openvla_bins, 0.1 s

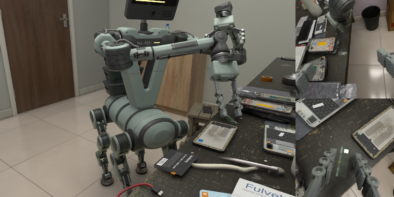R 256 38 705, 6 95 -31, -99 2 -14, 34. L 308 -205 918, -16 84 -52, -93 4 36, 116. Camera 285, 3 -95 -32

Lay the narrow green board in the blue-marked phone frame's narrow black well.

128 130 129 128 128 128 76 128 128 128 128 128 128 255
